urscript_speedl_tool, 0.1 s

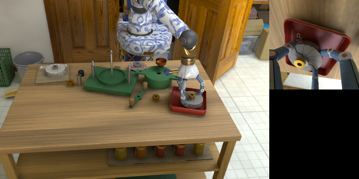R 247 719 954, 9 98 -15, 45 9 89, 77, tips 0 -59 146, 19 15 142, -46 31 147. Base. Camera 761, 1 59 81, 100 -2 0

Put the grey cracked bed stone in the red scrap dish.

speedl(in_tool([0.004, 0.007, 0.049, 0.00, 0.00, 0.00]), a=5)
rq_move(144)
set_thumb([0.000, 0.000, 0.000])
set_index([0.000, 0.000, 0.000])
set_middle([0.000, 0.000, 0.000])
set_base([0.000, 0.000, 0.00])
